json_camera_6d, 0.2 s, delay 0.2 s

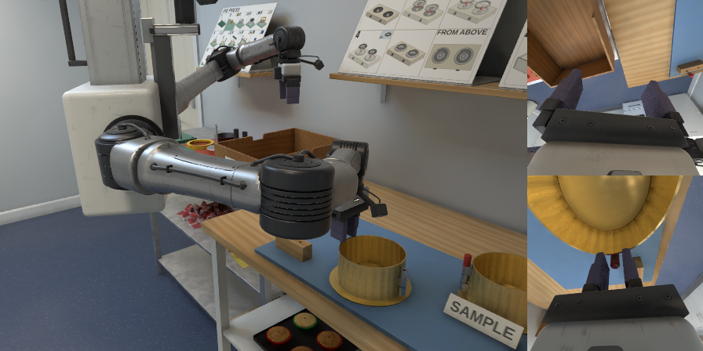R 178 125 923, 0 94 35, -78 22 -59, 24. L 80 -244 1289, 2 94 33, 14 32 -93, 94. Base. Camera 531, -2 -94 -33
{"right": {"position": [0.178, 0.125, 0.923], "rotation": [0.629, 0.273, -0.728, -0.777, 0.223, -0.588], "gripper": 0.024}, "left": {"position": [0.080, -0.244, 1.289], "rotation": [0.989, -0.066, 0.130, 0.144, 0.325, -0.935], "gripper": 0.094}, "base": [0.000, 0.000, 0.000]}

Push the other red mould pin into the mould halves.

{"right": {"position": [0.162, 0.093, 0.923], "rotation": [0.629, 0.273, -0.728, -0.777, 0.223, -0.588], "gripper": 0.030}, "left": {"position": [0.080, -0.245, 1.289], "rotation": [0.989, -0.066, 0.130, 0.144, 0.325, -0.935], "gripper": 0.094}, "base": [0.000, 0.000, 0.000]}
